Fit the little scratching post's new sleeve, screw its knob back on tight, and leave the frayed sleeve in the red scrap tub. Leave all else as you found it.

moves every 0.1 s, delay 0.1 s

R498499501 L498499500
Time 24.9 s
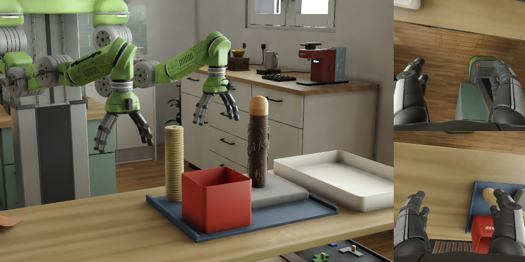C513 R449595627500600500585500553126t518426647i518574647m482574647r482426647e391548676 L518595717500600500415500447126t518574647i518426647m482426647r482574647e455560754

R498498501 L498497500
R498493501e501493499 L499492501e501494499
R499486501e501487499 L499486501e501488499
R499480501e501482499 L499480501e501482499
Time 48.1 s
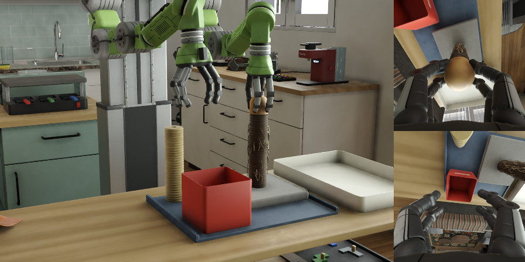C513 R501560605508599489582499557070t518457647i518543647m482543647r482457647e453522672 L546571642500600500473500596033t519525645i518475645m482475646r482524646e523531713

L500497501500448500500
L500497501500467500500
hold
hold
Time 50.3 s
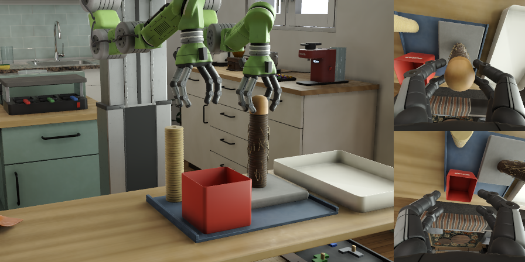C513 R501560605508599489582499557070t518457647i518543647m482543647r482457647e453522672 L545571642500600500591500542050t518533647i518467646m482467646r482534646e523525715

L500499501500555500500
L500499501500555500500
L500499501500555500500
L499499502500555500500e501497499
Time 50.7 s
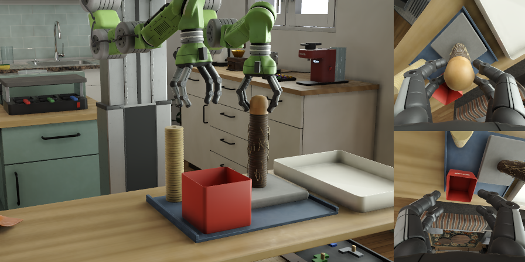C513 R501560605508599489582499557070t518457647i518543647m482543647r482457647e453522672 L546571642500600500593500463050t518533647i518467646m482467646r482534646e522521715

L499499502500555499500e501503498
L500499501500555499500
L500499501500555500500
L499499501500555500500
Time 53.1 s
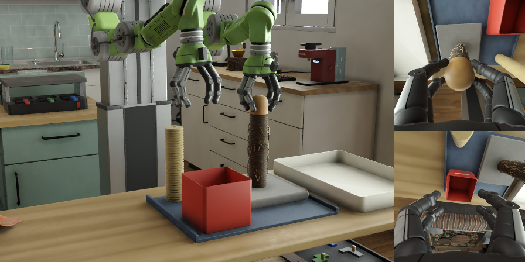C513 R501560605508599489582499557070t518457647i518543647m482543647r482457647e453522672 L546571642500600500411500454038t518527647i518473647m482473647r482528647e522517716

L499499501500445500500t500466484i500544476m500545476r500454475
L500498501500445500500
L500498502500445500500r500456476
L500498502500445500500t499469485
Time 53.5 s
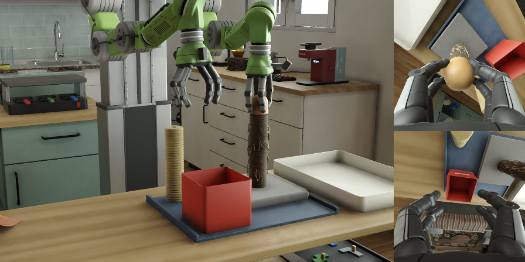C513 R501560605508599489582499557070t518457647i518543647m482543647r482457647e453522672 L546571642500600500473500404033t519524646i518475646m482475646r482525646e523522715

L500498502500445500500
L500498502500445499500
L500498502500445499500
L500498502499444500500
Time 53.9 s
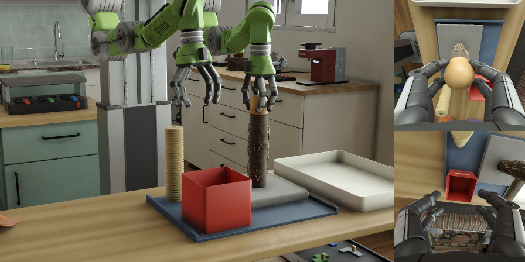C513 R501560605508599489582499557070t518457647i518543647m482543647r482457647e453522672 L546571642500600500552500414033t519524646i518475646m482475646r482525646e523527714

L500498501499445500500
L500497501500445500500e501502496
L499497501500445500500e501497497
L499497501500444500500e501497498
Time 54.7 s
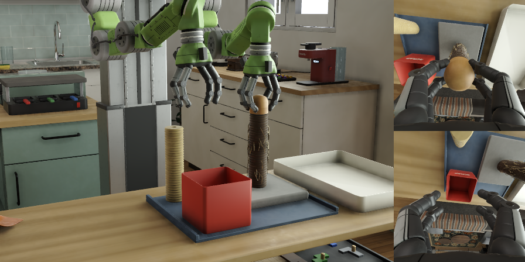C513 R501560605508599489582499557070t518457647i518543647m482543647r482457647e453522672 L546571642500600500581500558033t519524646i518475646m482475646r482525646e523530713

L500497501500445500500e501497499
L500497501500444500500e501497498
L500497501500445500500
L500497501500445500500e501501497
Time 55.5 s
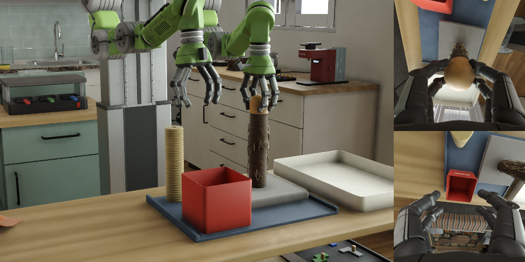C513 R501560605508599489582499557070t518457647i518543647m482543647r482457647e453522672 L545571642501600500437500577033t519524646i518475646m482475646r482525646e523531713

L500497502500488500500
L500497502500498500500
hold
hold
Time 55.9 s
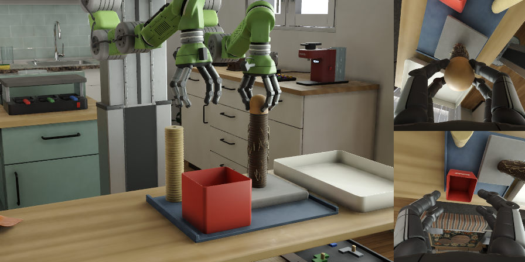C513 R501560605508599489582499557070t518457647i518543647m482543647r482457647e453522672 L545571642500600500423500563033t519524646i518475646m482475646r482525646e523533712

L500498501500501500500t499476490i501535484m501534484r501465484
Lt500492498i500513497m500513497r500487497
L500498502500502500500t500501500i500499500m500500501r500500501
L500499502500503500500t500501500i500499500m500499500r500501500
L500500501500508500500t500501499i500499499m500499499r500501499
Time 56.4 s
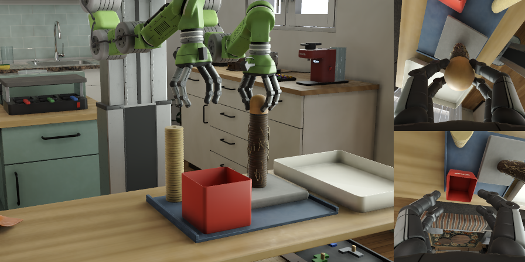C513 R501560605508599489582499557070t518457647i518543647m482543647r482457647e453522672 L545570642500600500424500565036t519525646i518474647m482474647r482527647e523533712

L500500502500516500500t500501499i500499499m500498499r500501499
L500500502500532500500t500505500i500495500m500494500r500504500
L500500502500547500500t499506500i500493500m500493500r500505500
L499499502500554500500t499506501i500494501m500495501
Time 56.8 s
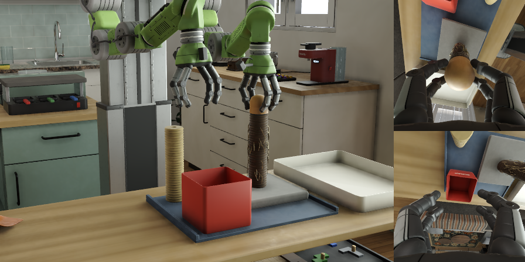C513 R501560605508599489582499557070t518457647i518543647m482543647r482457647e453522672 L546571642500600500443500582042t519529646i518471646m482471646r482530646e523532713

L499499501500555500500t499503500i500498500m500498500r500502500
L499499501500555500500
L499499501500555500500t500499500i500501500
L499499502501555500500
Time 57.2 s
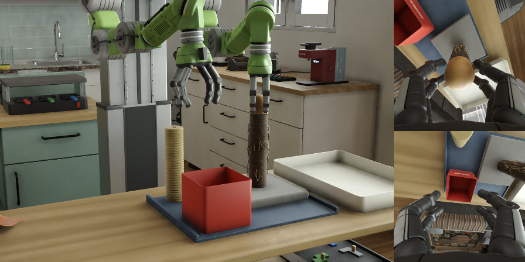C513 R501560605508599489582499557070t518457647i518543647m482543647r482457647e453522672 L546571642500600500520500598052t518534646i518466646m482467646r482533647e523529714

L500499502501555500500
L500499501500555500500
L500499501500555500500
L499499501500555500500
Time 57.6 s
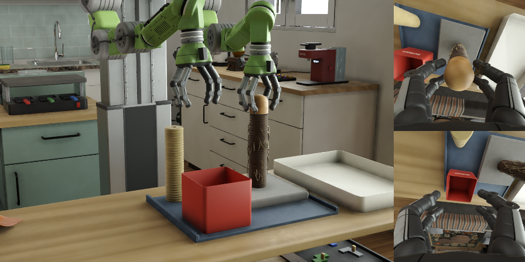C513 R501560605508599489582499557070t518457647i518543647m482543647r482457647e453522672 L546571642500600500586500552050t518533646i518467646m482467646r482533647e523524715

L499499501500555500500
L499499502500555500500
L499499502500555500500e500497500
L500499502500556500500e501501500
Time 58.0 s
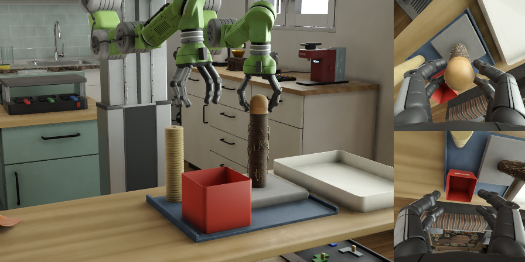C513 R501560605508599489582499557070t518457647i518543647m482543647r482457647e453522672 L545571642500600500596500473050t519533646i518467646m482467646r482533647e522520715

L500499501500555500500e501501499
L500499501500555500500e501500499
L499500501500555500500e501501499
L499499501500555500500
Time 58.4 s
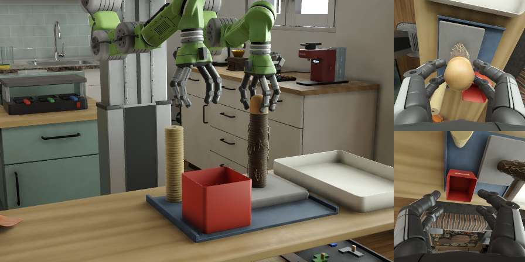C513 R501560605508599489582499557070t518457647i518543647m482543647r482457647e453522672 L546571642500600500546500411050t519533646i518467646m482467646r482533647e522521715

L500499501500555500500
L500499502500556500500
L500499502500555500500
L499499501500555500500
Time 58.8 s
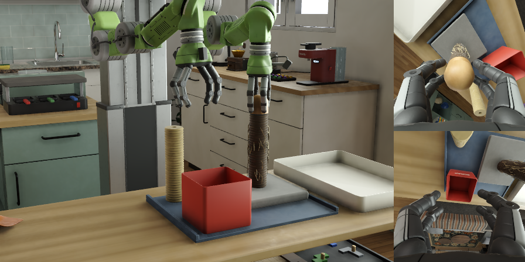C513 R501560605508599489582499557070t518457647i518543647m482543647r482457647e453522672 L546571642500600500466501406050t519533646i518467646m482467646r482533647e522518716

L499499501500555500500
L499500502500555500500
L500499502500551500500
L500499501500533500500
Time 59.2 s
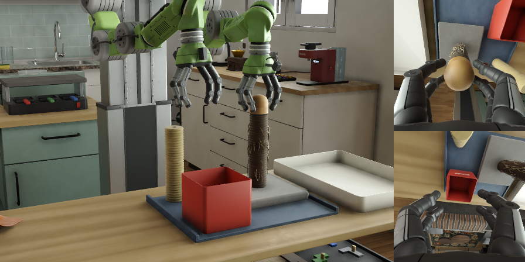C513 R501560605508599489582499557070t518457647i518543647m482543647r482457647e453522672 L545571642501600500408501460050t519533646i518467646m482467646r482533647e522514716

L500499501
hold
hold
Lt500496500i500505500m500505500r500495500e501504498
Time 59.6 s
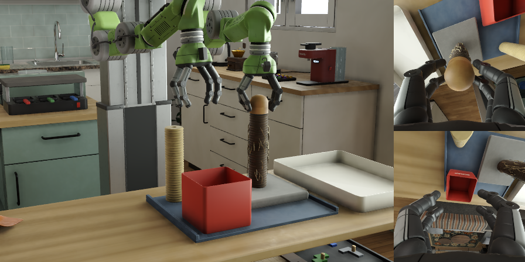C513 R501560605508599489582499557070t518457647i518543647m482543647r482457647e453522672 L546571642501600500401501488050t519533646i518467646m482467646r482533647e522514716

hold
L499499501500499500500t500496500i500505500r500495500
L500498501500497500500t500496500i500505500m500505500r500495500
L500499501500492500500t500496500i500505500m500505500r500499500
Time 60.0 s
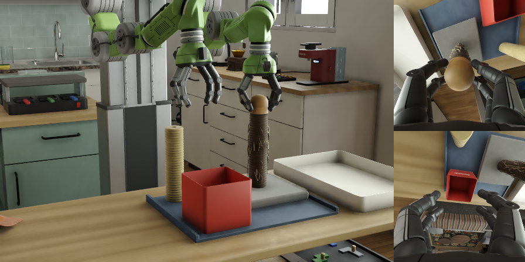C513 R501560605508599489582499557070t518457647i518543647m482543647r482457647e453523672 L546571642501600500401501487042t518529646i518471646m482471646r482529647e522515716

L500499501500484500500t500501500i500499500
L499499501499468500500t500494499i500509498m500508498r500490498
L499499502499453500500t500481494i500526491m500526491r500471490
L499499502500446500500t500472488i500539481m500540481r500460481
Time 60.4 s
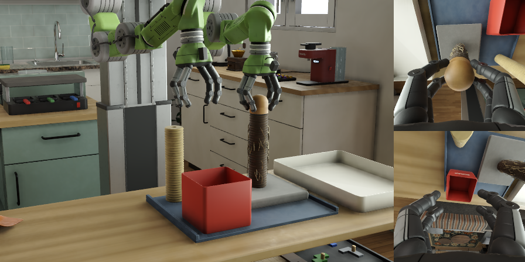C513 R501560605508599489582499557070t518457647i518543647m482543647r482457647e453523672 L546570642500600500411500453036t519526646i518474646m482473647r482527647e522517716

L499499501500445500500t500469486i500543477m500544476r500456476
R499499502 L499499501500445500500
L499498501499445500500
L499498501499444500500
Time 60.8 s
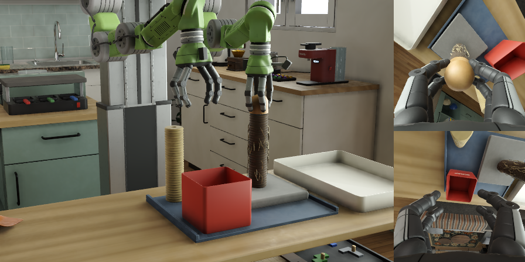C513 R501560605508599489582499557070t518457647i518543647m482543647r482457647e453523672 L546571642500600500473500404032t519524646i518476646m482475646r482525646e522521715

L499498501500444500500r500457477
L499498501500445500500
L499498501499445500500
L500498501499445500500
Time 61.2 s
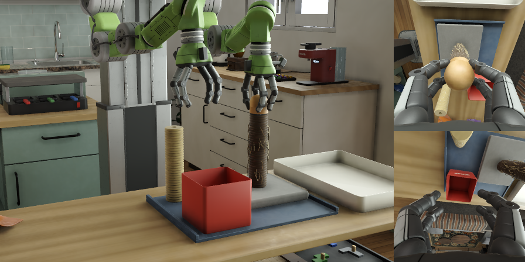C513 R501560605508599489582499557070t518457647i518543647m482543647r482457647e453523672 L546571642500600500552500415032t519524646i518476646m482475646r482525646e523526714

L500498501500445500500
L500498501500445500500e501503497
L500498501500445500500e501498499
L500498501500445499500
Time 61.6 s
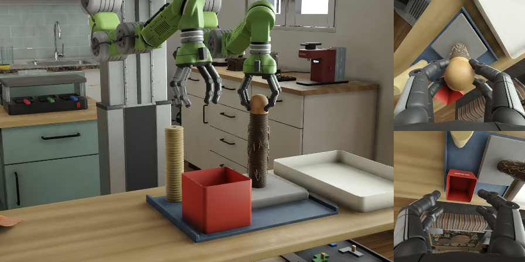C513 R501560605508599489582499557070t518457647i518543647m482543647r482457647e453523672 L545571642500600500598500480032t519524646i518476646m482475646r482525646e523530713

L500498501500444499500e500501497
L500498501499445500500e501498498
L500498501499445500500e501498498
L500498501500444499500e501499497
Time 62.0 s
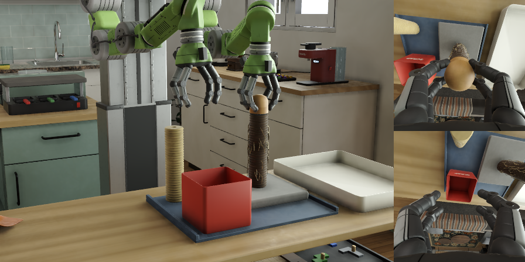C513 R501560605508599489582499557070t518457647i518543647m482543647r482457647e453522672 L545570642500600500582500558032t519524646i518476646m482475646r482525646e523530713

L500498501500444499500e501499496
L500497501500445500500e501499497
L500497501500445500500e501498497
L500497501500445500500e501498498
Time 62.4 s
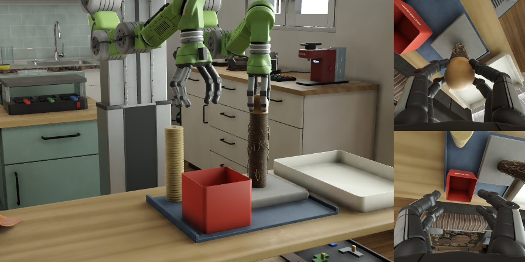C513 R501560605508599489582499557070t518457647i518543647m482543647r482457647e453522672 L545570642500600500513500599032t519524646i518476646m482475646r482525646e523530713

L500497501500444499500e501498498
L500497501500444499500
L500497502500448500500
L500497502499467500500
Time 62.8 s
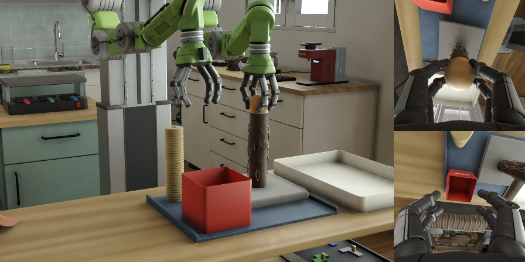C513 R501560605508599489582499557070t518457647i518543647m482543647r482457647e453522672 L545570642500600500436500577032t519524646i518476646m482475646r482525646e523531713

hold
hold
hold
L500498501t499485494i501524491m501524491r501476491
Lt500501500i500501500m500501500r500499500
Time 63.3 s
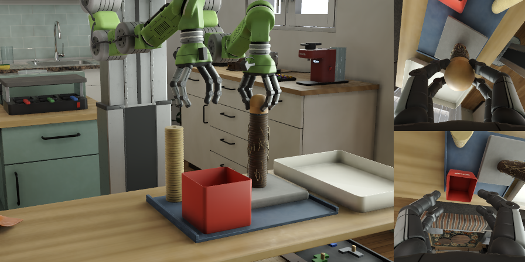C513 R501560605508599489582499557070t518457647i518543647m482543647r482457647e453522672 L545570642500600500423501564032t520524646i518476646m482475646r482525646e523533713

L500499502500501500500i500499500m500499500r500501500
L500500502501503500500t500501500i500499500m500499500
L500500502501508500500t500501500i500499500m500498500r500501500
L500500502500516500500t500502500i500498500m500498500r500501500
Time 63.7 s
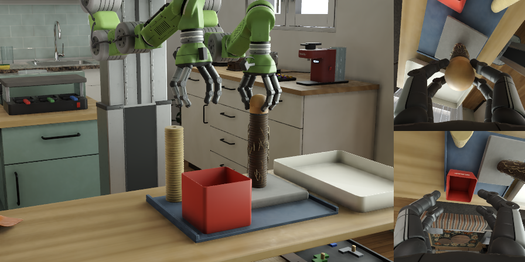C513 R501560605508599489582499557070t518457647i518543647m482543647r482457647e453522672 L546570642500600500425500566038t520527646i518473646m482473646r482528646e523533712

L500500502500531500500t499506500i500494500m500494500r500505500
L499500502500545500500t499507500i500493500r500505500
L499499501500551500500t499506500i500495500
L499499501500553500500t499501500i500498500r500501500
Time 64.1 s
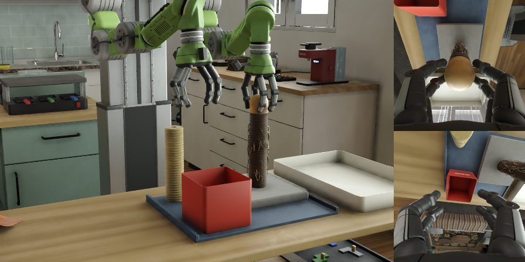C513 R501560605508599489582499557070t518457647i518543647m482543647r482457647e453522672 L546571642500600500467500594050t519533646i518467646m482468646r482533646e523531713

L499499501500553500500
L499499502500553500500
L500499502500553500500
L500499501500553500500
